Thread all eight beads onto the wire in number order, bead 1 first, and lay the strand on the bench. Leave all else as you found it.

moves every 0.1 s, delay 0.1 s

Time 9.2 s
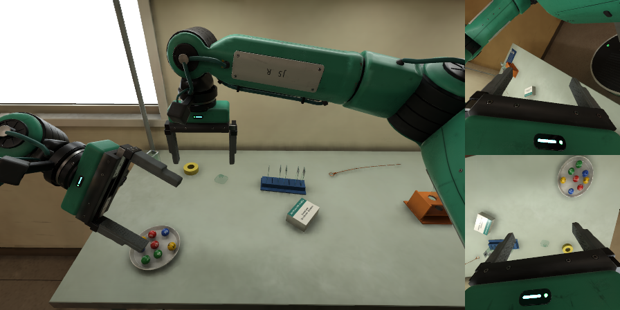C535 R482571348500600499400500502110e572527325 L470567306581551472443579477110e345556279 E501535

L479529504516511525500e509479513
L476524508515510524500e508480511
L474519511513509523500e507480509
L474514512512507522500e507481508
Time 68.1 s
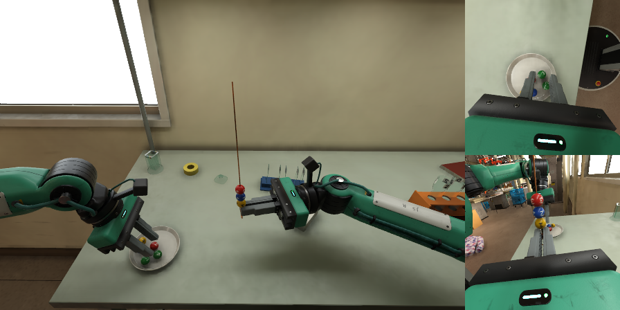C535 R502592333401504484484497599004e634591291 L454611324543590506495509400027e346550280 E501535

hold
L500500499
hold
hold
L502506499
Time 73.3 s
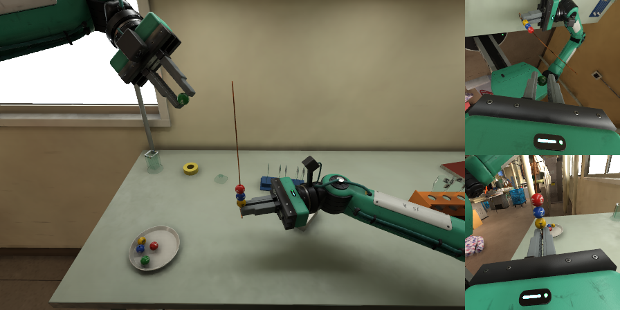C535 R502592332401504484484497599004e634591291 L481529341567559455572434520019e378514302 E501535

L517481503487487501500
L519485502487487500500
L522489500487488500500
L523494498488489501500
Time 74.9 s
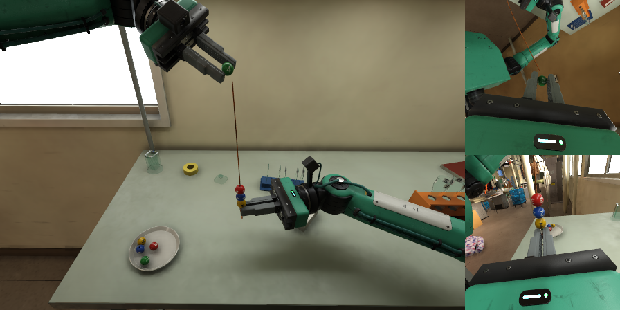C535 R502592332401504484484497599004e634591291 L497521342579546460561450562019e383510304 E501535

hold
L502500499500499497500
L504501500499499495500
L504501500499499496500
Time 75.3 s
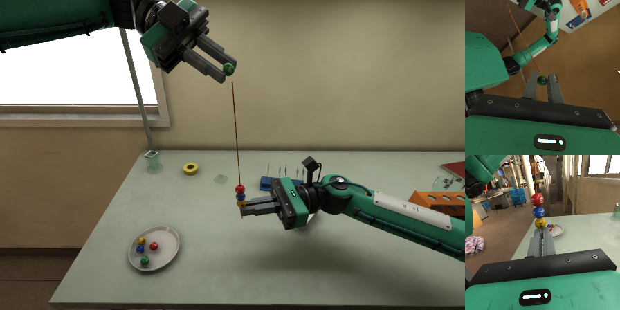C535 R502592332401504484484497599004e634591291 L498521343581544460559449563019e383510304 E501535

L503501499
L501502498500500499500
L500503498e501501501
L500503498e501500500
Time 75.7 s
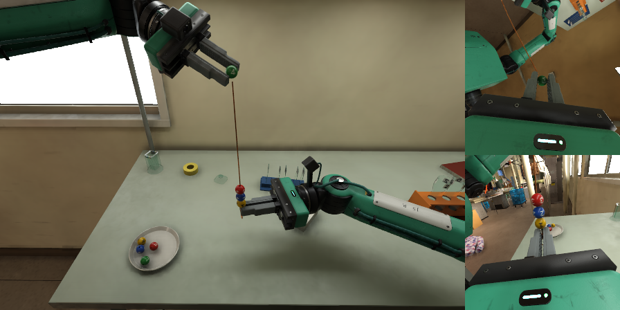C535 R502592332401504484484497599004e634591291 L499522343582541460557448563019e382512305 E501535

L500503498
L500504498
L500504498
hold
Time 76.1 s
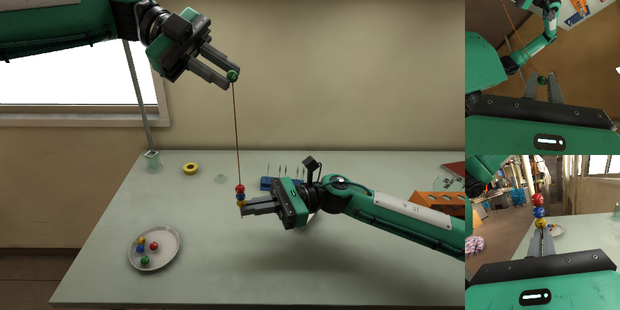C535 R502591332401504484484497599004e634590291 L499524342582541460557448563019e382512305 E501535

hold
hold
L500509496
L501521494
L502532493
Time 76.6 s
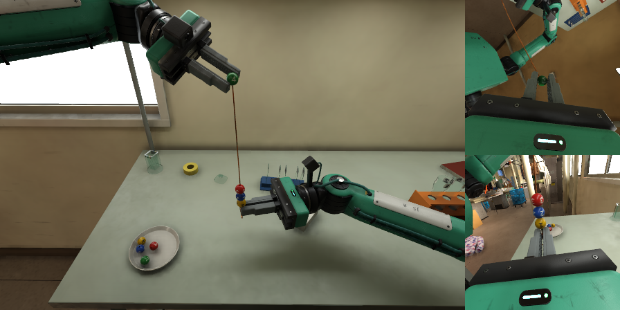C535 R502591332401504484484497599004e634591291 L499527341582541460557448563019e381514305 E501535

L503538491
L503541490e495514505
L503542490501500500500e495513504
L502542490503500501500
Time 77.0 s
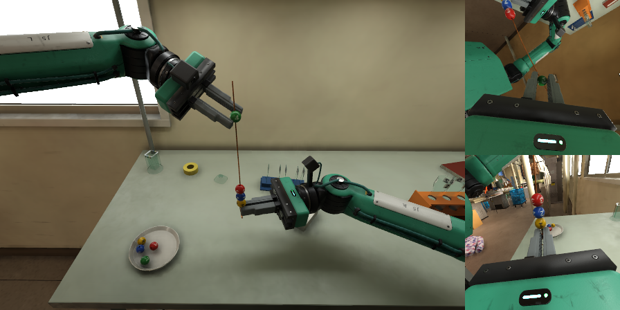C535 R502592332401504484484497599004e634591291 L501545338582541460557447563019e378520307 E501535

L502542491505500501500
L502539493505500501500
L502535494505500501500
L502529496505500502500
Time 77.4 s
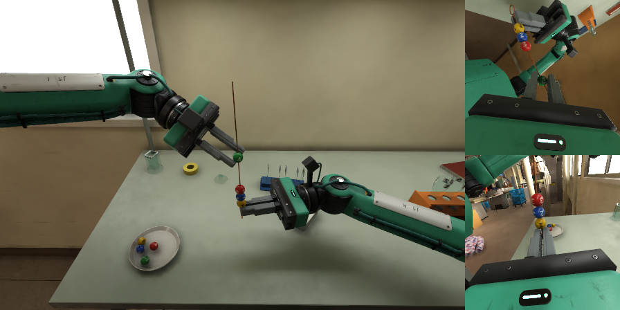C535 R502592332401504484484497599004e634591291 L502561335582544463557444560019e377525308 E501535

L501521497504499501500
L500512497
L499503499501500500500
hold
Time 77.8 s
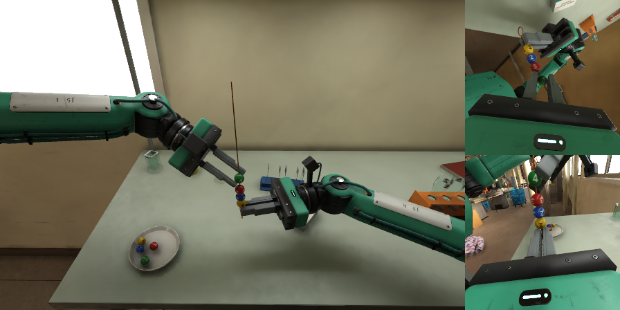C535 R502592332401504484484497599004e634591291 L502571334582546466557442558019e376528309 E501535

hold
hold
hold
L500499499500500500510
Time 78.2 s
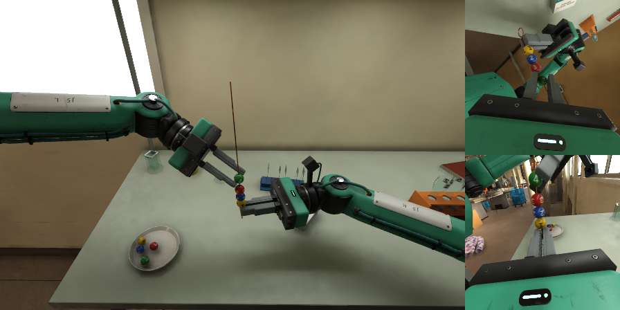C535 R502592332401504484484497599004e634591291 L502570334581547466558442557019e376528309 E501535

L500499498500500500509
hold
hold
L496498501501501501500
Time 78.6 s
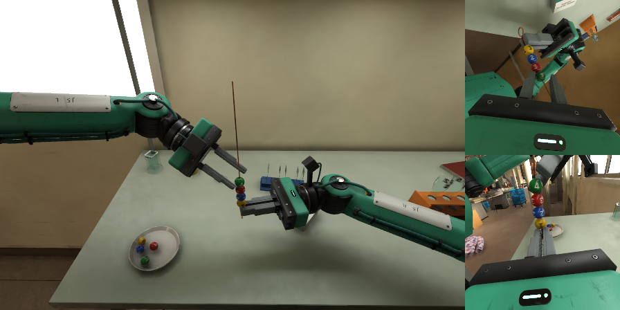C535 R502592332401504484484497599004e634591291 L502570334581547466558442557028e376528309 E501535

L490495503502502501500
L482493504504503502500
L474495504506506504500e495492492
L471501502508509506500
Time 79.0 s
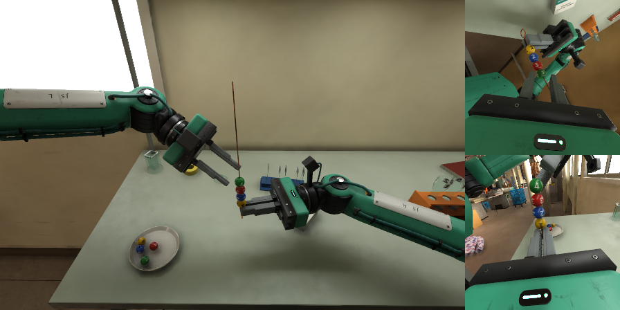C535 R502592332401504484484497599004e634591291 L498569336580550465560441554028e375527307 E501535

L472508500510511507500
L474514497511512508500
L476517495511512508500
L478519493511512508500
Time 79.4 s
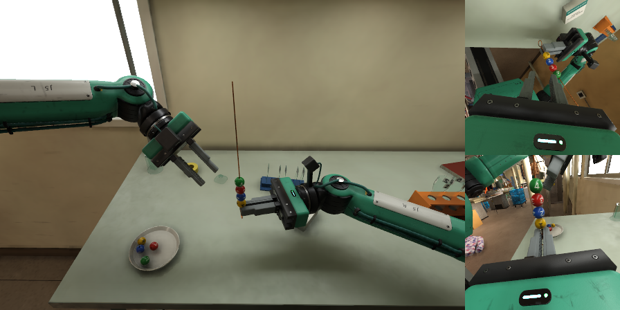C535 R502592332401504484484497599004e634591291 L486572336568562462573441535028e373524304 E501535

L478520493511512508500
L478520494511511508500
L478519495511511508500e499495496
L478519495511512508500e499494496
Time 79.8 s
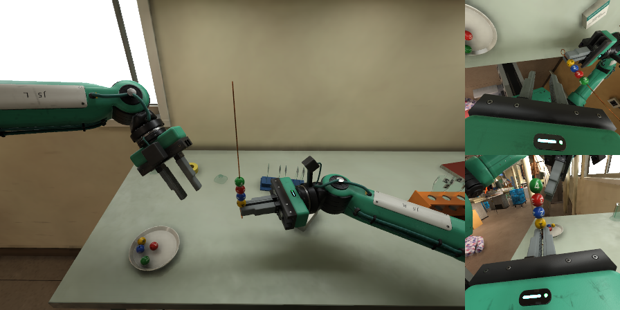C535 R502592332401504484484497599004e634591291 L476581334554576463584446511028e371523302 E501535

L478519495511512508500e498496496
L478519495511512508500e496497495
L478519495512512508500e497497495
L478518496511511508500e497497495
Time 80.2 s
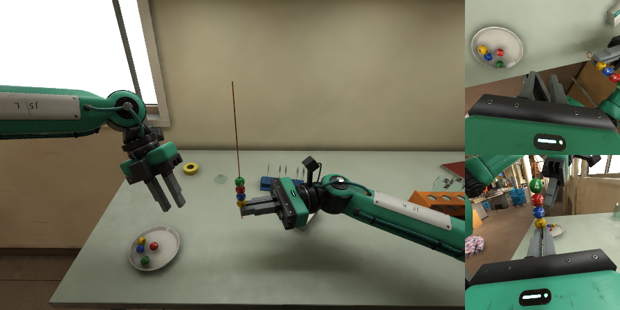C535 R502592332401504484484497599004e634591291 L467590333538587469589457487028e369521299 E501535

L478518496511511507500e497498495
L478519496511512508500
L479520496511512508500
L482522497511511508500e493512500
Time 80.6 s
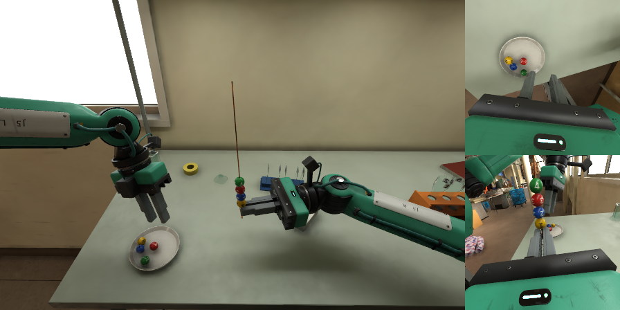C535 R502592332401504484484497599004e634591291 L457599331523595479589471465028e367520297 E501535

L486526498510510507500e495516504
L491525498508508506500
L496520498506506504500
L499512499504504502500
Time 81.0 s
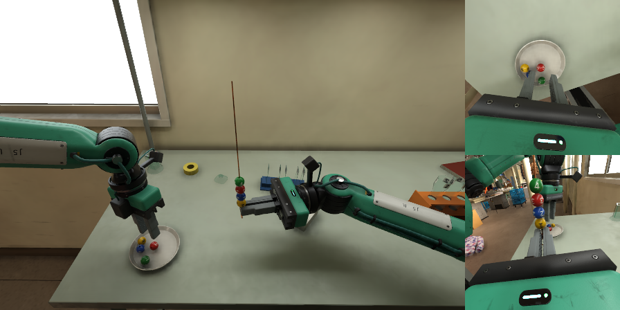C535 R502591332401504484484497599004e634590291 L451610331510599492584488448028e366524298 E501535

L499505499
hold
hold
hold
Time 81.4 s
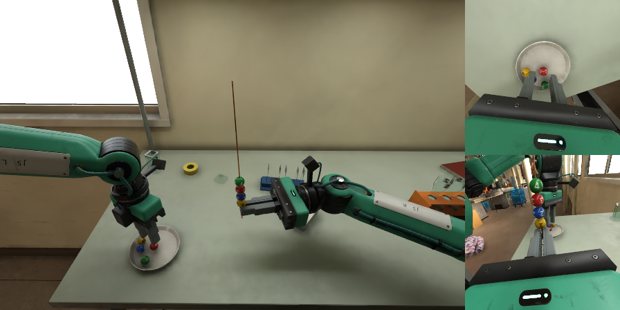C535 R502591332401504484484497599004e634590291 L450613331509599494583490445028e366525298 E501535

hold
hold
L501499500
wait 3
L501508498e499510505
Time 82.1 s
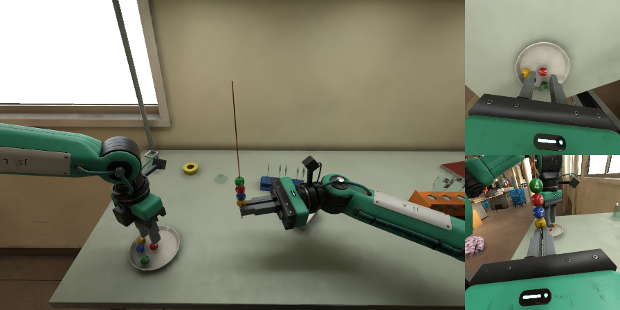C535 R502591332401504484484497599004e634591291 L451613331509599494583490445028e366525298 E501535

L501516497e498519508
L501518497e500517508
L501515498e503511507
L501508498
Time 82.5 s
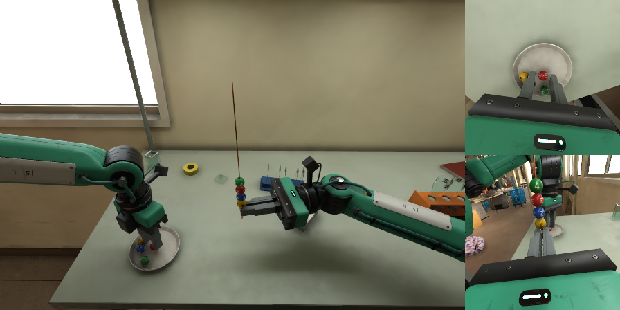C535 R502592332401504484484497599004e634591291 L451619330509599494583489446028e366530300 E501535

hold
hold
hold
L500500499500500500488
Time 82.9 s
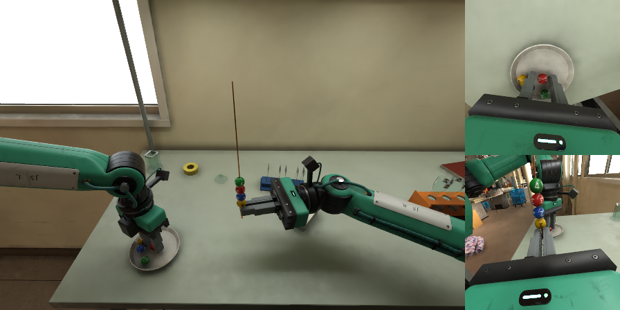C535 R502592332401504484484497599004e634591291 L451621330509599494583489445028e366531301 E501535

hold
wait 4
L500498499
L500494499
L500489500
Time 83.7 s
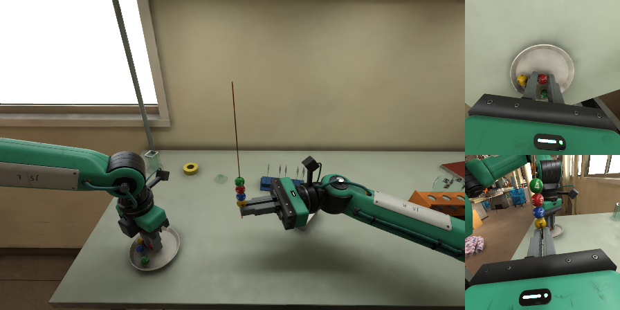C535 R502592332401504484484497599004e634591291 L451620330509599494583489445019e366531301 E501535

L500481500499499500500
L501473501498498500500
L504468501495496499500
L507467502492493499500
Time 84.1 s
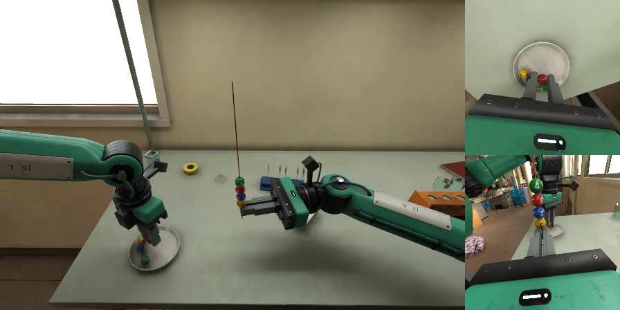C535 R502592332401504484484497599004e634591291 L452611331509599492584488448019e365528299 E501535

L510467503490491498500e510489504
L512466503488490498500
L513464503487489498500
L514464504487488498500
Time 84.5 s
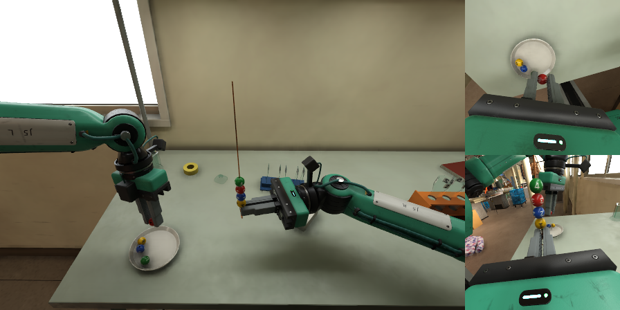C535 R502592332401504484484497599004e634591291 L455598332513597480590480460019e368524300 E501535

L514463505487488497500
L514463504486488497500
L513463504486488497500e513492507
L514463505486488498500
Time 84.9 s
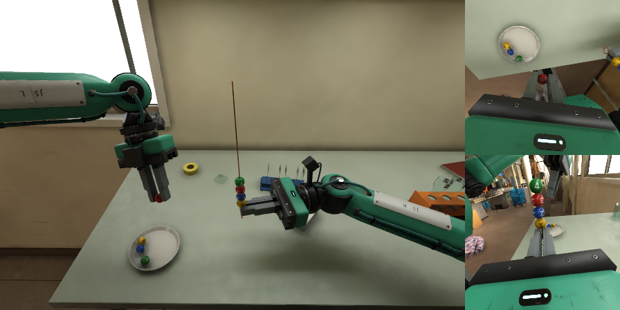C535 R502592332401504484484497599004e634591291 L462582334522590463594470483019e372521302 E501535

L514462505486488498500
L514463504487488497500
L514463505487488497500
L514462505486488498500
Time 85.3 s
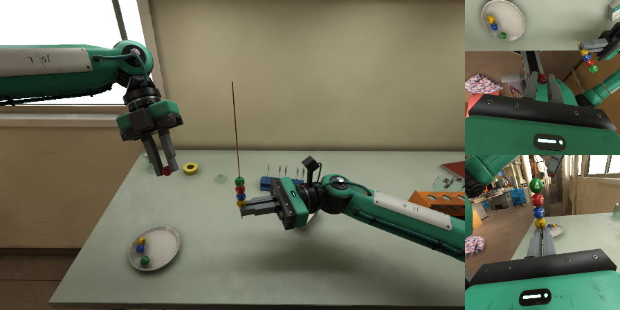C535 R502592332401504484484497599004e634591291 L468566337533580450594466507019e377518304 E501535

L515462505486488498500e512493505
L515463506487488497500e511493504
L515462506487488497500e510495504
L514462506486488497500e510496504
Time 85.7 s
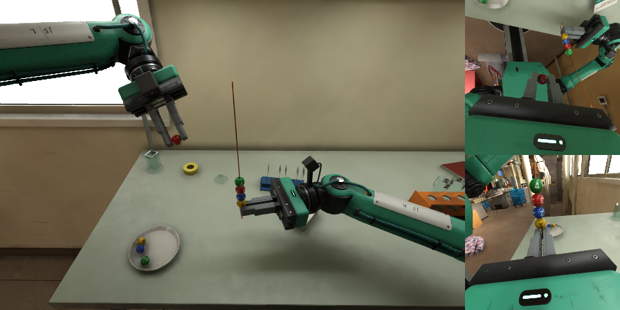C535 R502592332401504484484497599004e634591291 L475548340547566441588467534019e383514306 E501535

L514463506486488497500
L515463506486487498500
L517465505487487498500
L519469503487488497500
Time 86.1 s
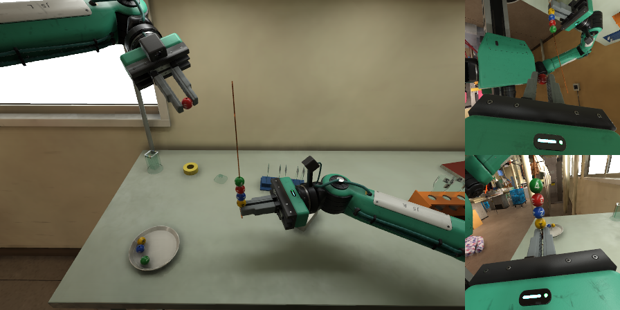C535 R502591332401504484484497599004e634590291 L482531343561551439579474556019e386511307 E501535

L523474501486488497500
L526480498487488497500
L527486496488489497500e505496501
L525492495490491498500
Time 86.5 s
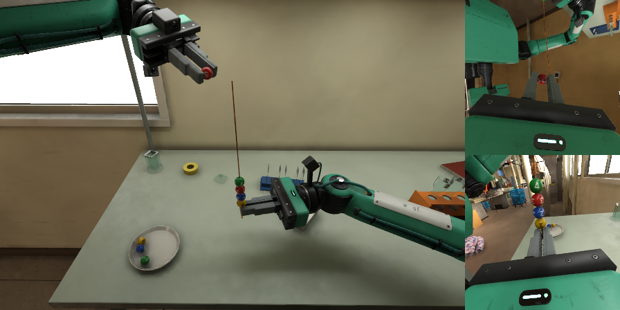C535 R502591332401504484484497599004e634590291 L491522344571538441568483572019e388511307 E501535

L519496495493494499500
L512499496496496499500
hold
hold
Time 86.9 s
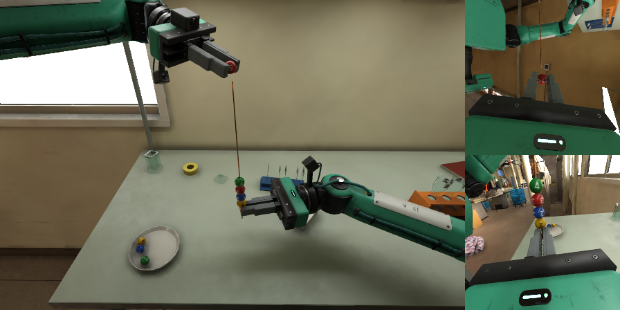C535 R502592332401504484484497599004e634591291 L499520342578530445560491580019e389510307 E501535

hold
hold
hold
hold
hold
